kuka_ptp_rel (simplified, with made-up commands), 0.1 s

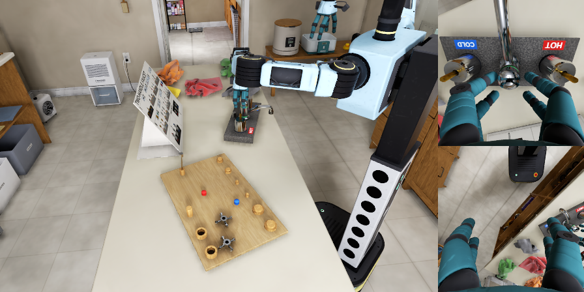R joints -21 133 52 114 -45 92 142, 363 -193 368, 0 0 -100, 0 100 0, 112, tips 19 -66 131, 19 66 131, -19 66 131, -19 -66 131. L joints 95 39 -105 89 95 -79 -9, 520 180 114, 0 0 -100, -52 85 0, 42, tips 19 29 131, 19 -29 131, -19 -29 131, -19 29 131. Torso joints 729. Base. Camera -259 1073 767, 58 -55 -61, -71 -70 -4

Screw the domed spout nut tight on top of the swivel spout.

L: PTP_REL {A1 0.08, A2 0.49, A3 -0.18, A4 0.59, A5 -0.11, A6 0.17, A7 10.14}
